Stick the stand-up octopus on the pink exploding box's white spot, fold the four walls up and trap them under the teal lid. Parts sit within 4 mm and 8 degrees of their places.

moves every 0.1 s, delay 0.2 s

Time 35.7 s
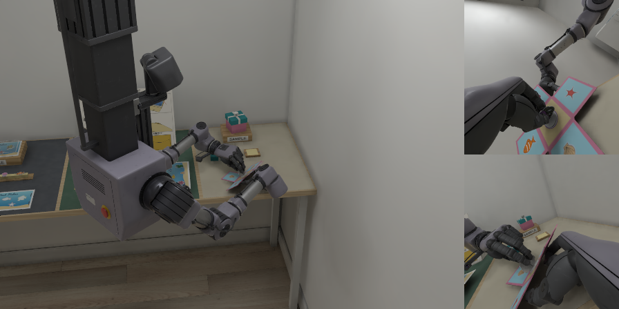C533 R516837717427553543547492588063t515505624i522542563m505625621r489538558l473536555e484815617 L509835727565571472453566558000t515459624i521444625m505450625r488457556l472460550e415810697

R501504500i500500501 L507503496507500512500t502486495m500505498
R501504499 L507504496508500514500t502484494i499510496m500506497
R501504499i500500502 L508504495509500515500t502483493i499512496m500507497
R501503499i500500502m500500501 L508505495509500515500t502482492i499512495m500508496
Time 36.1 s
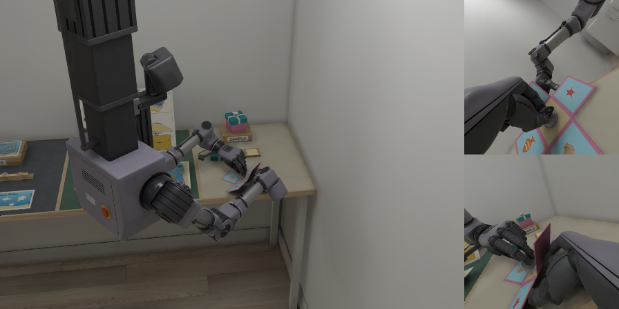C533 R516840717427553543547493588063t515505624i522542563m505625621r489538558l473536555e484815617 L510837726554582479444553564000t515458624i521444625m505450625r488457556l472460550e419809695

R501501500500500500500 L507506495509500515500
R501500501 L506507496508500514500m500507496
R503499503i500500499m500499501 L506509495508499512500
R505499505500500500500i500500497 L506510495507499509500
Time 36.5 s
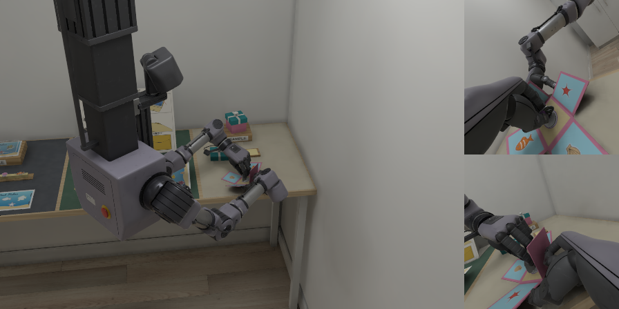C533 R517841717427553543547493588063t515505624i522542565m505625622r489538558l473536555e485815616 L513839725533594492434529570000t515458624i521444625m505450625r488457556l472460550e430805689

R506499507t502501500i500500496m500498500 L504508496505500506500
R505500508
R503500506t500501500i500500502m500501499
Ri500500504m500503498
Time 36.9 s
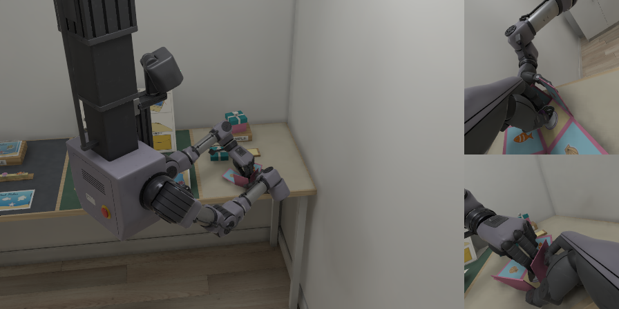C533 R520841720427553543547493588063t516505624i522542561m505623622r489538558l473536555e488811619 L514841724525597499432518571000t515458624i521444625m505450625r488457556l472460550e433803686

Rt498502501
Rt498502501i500500504m500501500
Rt498503501i500501502m500499501
Rt499503500i500501499
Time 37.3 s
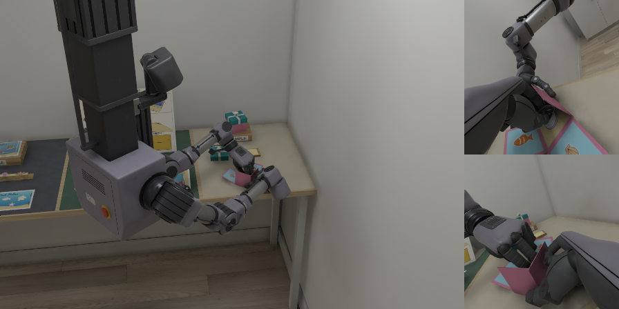C533 R520841720427553543547493588064t515505625i522542565m505626620r489538558l473536555e489810619 L514841724525597499432518571000t515458624i521444625m505450625r488457556l472460550e434803686

Rt499502499i500500496m500498501
Rt500501498i500500496m500492503
Rt501501498i500500496m500491503
Rt502502499i500500497m500491503
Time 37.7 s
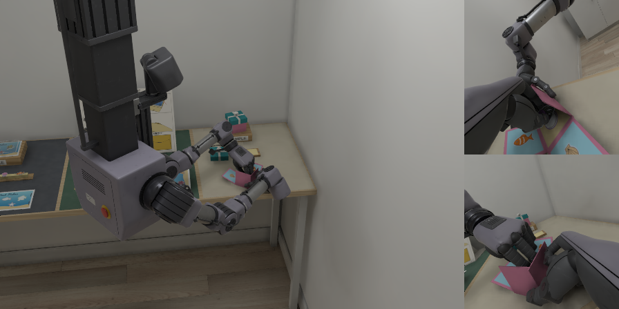C533 R520841720427553543547493588063t514506625i522542564m505625621r489538558l473536555e489810619 L514841724524597499432518571000t515458624i521444625m505450625r488457556l472460550e434803686

Rt503500500i500499499m500491503
Rt503499501i500499501m500491502
Rt502500502i500500504m500491502
Rt500501502i500500504m500491502
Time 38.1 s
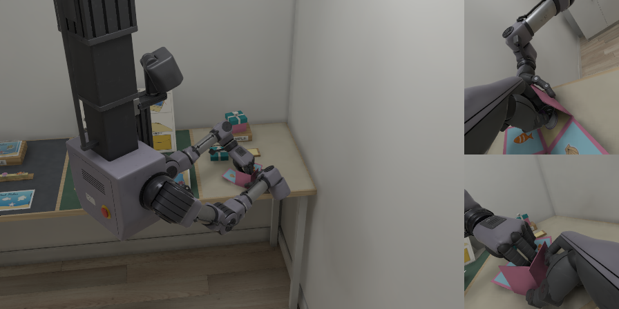C533 R520841720427553543547493588057t516506623i522542561m505614625r489538558l473536555e488810619 L514841724524597499432518571000t515458624i521444625m505450625r488457556l472460550e434803686

Rt498503502i500500504m500491502
Rt496504501i500501503m500491501
hold
hold
